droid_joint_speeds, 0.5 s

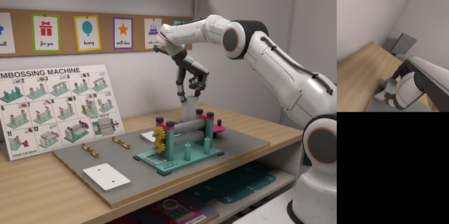R joints 10 52 44 -67 97 59, 783 -254 125, 0 0 -100, -6 -100 0, 30, tips 22 30 176, 22 102 178, 9 62 95, -14 57 85, -30 57 77. Torso joints 476. Base. Camera -160 634 415, 75 -61 -27, -63 -78 2

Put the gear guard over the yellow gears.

[0.00, 0.01, -0.09, -0.03, 0.08, -0.09, 0.88, 0.000, 0.000, 0.000, 0.000, 0.000, 0.000, 0.000, 0.002, -0.007, -0.001, 0.003, -0.007, -0.001, 0.002, -0.006, 0.000, 0.000, 0.000, 0.000]
